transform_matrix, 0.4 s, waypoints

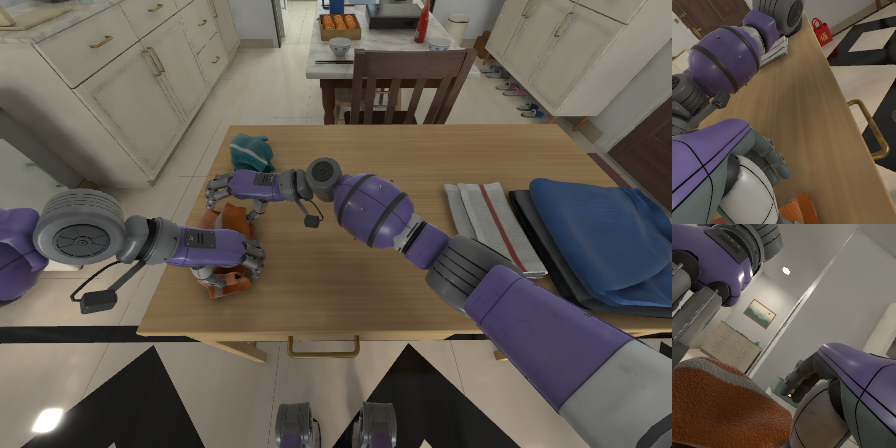R 500 226 818, 0 67 -74, 0 74 67, 62, tips 15 11 125, 21 87 126, 4 88 125, -13 89 122. L 356 184 801, 0 1 -100, -34 94 1, 46, tips 15 -16 125, 21 -77 125, 4 -78 125, -13 -78 122. Base. Head 0 54. Camera 182 0 1214, 58 0 -81, 0 -100 0
right matrix: -1.000 -0.004 -0.004 0.500 -0.006 0.741 0.671 0.226 0.000 0.671 -0.741 0.818; gripper: 0.062; thumb: 0.015 0.011 0.125; index: 0.021 0.087 0.126; middle: 0.004 0.088 0.125; ring: -0.013 0.089 0.122
left matrix: -0.942 -0.335 -0.001 0.356 -0.335 0.942 0.006 0.184 -0.002 0.006 -1.000 0.801; gripper: 0.046; thumb: 0.015 -0.016 0.125; index: 0.021 -0.077 0.125; middle: 0.004 -0.078 0.125; ring: -0.013 -0.078 0.122
base: 0.000 0.000 0.000
head: 0.000 0.951

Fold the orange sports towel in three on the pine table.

right matrix: -1.000 -0.005 -0.004 0.499 -0.006 0.741 0.671 0.222 0.000 0.671 -0.741 0.825; gripper: 0.056; thumb: 0.015 0.012 0.125; index: 0.021 0.084 0.126; middle: 0.004 0.080 0.125; ring: -0.013 0.081 0.122
left matrix: -0.942 -0.336 -0.001 0.357 -0.336 0.942 0.006 0.184 -0.001 0.006 -1.000 0.813; thumb: 0.015 -0.017 0.125
